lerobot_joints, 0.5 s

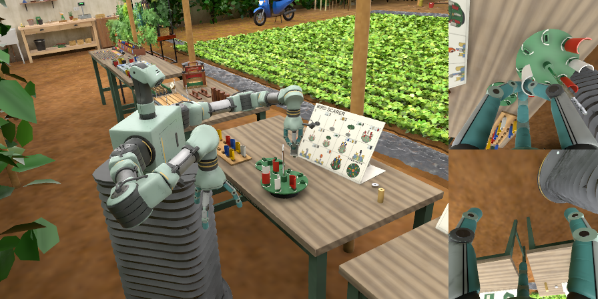R joints 101 62 -77 126 -121 133 108, 368 -290 278, 1 0 -100, -1 100 0, 142, tips 0 -82 147, 71 41 147, -71 41 147. L joints 83 53 -70 87 -143 132 -94, 527 373 196, -1 0 -100, 20 -98 0, 0, tips 0 8 146, 2 -4 145, -5 -3 145. Torso joints 323. Base. Camera 744 -1220 942, -30 86 -42, 95 29 -9
{"right_j1.pos": 101.5, "right_j2.pos": 61.7, "right_j3.pos": -76.7, "right_j4.pos": 126.2, "right_j5.pos": -121.0, "right_j6.pos": 133.0, "right_j7.pos": 107.9, "right_grip.pos": 100, "right_thumb_x.pos": 0.0, "right_thumb_y.pos": -81.8, "right_thumb_z.pos": 146.7, "right_index_x.pos": 70.7, "right_index_y.pos": 40.8, "right_index_z.pos": 146.7, "right_middle_x.pos": -70.7, "right_middle_y.pos": 40.8, "right_middle_z.pos": 146.7, "left_j1.pos": 83.1, "left_j2.pos": 53.3, "left_j3.pos": -69.9, "left_j4.pos": 87.4, "left_j5.pos": -143.3, "left_j6.pos": 132.1, "left_j7.pos": -93.9, "left_grip.pos": 0, "left_thumb_x.pos": 0.0, "left_thumb_y.pos": 8.3, "left_thumb_z.pos": 146.4, "left_index_x.pos": 2.3, "left_index_y.pos": -3.9, "left_index_z.pos": 145.1, "left_middle_x.pos": -4.6, "left_middle_y.pos": -3.2, "left_middle_z.pos": 144.5, "t1.pos": 322.5, "forward.pos": 0.0, "left.pos": 0.0, "turn_left.pos": 0.0}

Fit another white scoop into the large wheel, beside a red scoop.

{"right_j1.pos": 101.6, "right_j2.pos": 61.7, "right_j3.pos": -76.6, "right_j4.pos": 126.2, "right_j5.pos": -120.9, "right_j6.pos": 133.2, "right_j7.pos": 107.9, "right_grip.pos": 100, "right_thumb_x.pos": 0.0, "right_thumb_y.pos": -81.8, "right_thumb_z.pos": 146.7, "right_index_x.pos": 70.7, "right_index_y.pos": 40.8, "right_index_z.pos": 146.8, "right_middle_x.pos": -70.7, "right_middle_y.pos": 40.8, "right_middle_z.pos": 146.8, "left_j1.pos": 82.1, "left_j2.pos": 42.4, "left_j3.pos": -73.3, "left_j4.pos": 80.7, "left_j5.pos": -141.3, "left_j6.pos": 124.5, "left_j7.pos": -80.3, "left_grip.pos": 21, "left_thumb_x.pos": -2.0, "left_thumb_y.pos": -18.7, "left_thumb_z.pos": 127.9, "left_index_x.pos": -15.7, "left_index_y.pos": 21.1, "left_index_z.pos": 123.1, "left_middle_x.pos": 17.3, "left_middle_y.pos": 14.7, "left_middle_z.pos": 123.5, "t1.pos": 321.5, "forward.pos": 0.0, "left.pos": 0.0, "turn_left.pos": 0.0}
